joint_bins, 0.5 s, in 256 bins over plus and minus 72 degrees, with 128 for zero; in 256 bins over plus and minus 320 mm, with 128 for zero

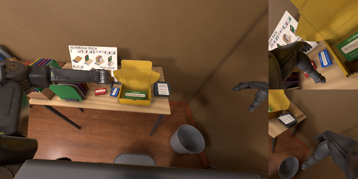R joints -57 69 81 127 83 -79 18, 364 -437 296, 0 0 -100, 100 0 0, 81, tips 13 -10 103, 18 89 104, 3 90 105, -11 90 102, -24 88 86. L joints 97 43 -117 107 46 -62 86, 556 183 123, 0 7 -100, -100 -9 -1, 81, tips 13 17 99, 18 -96 100, 3 -97 102, -10 -97 98, -23 -92 83. Torso joints 721. Base. Head 3 50. Camera 130 3 607, 64 3 -76, 5 -100 0

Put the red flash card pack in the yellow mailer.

128 128 128 128 128 128 128 255 128 128 128 128 128 128 128 128 128 128 128 128 128 128 128 127 141 126 109 137 148 111 255 128 128 128 128 128 128 128 128 128 128 128 128 128 128 128 128 128 128 128 128 128
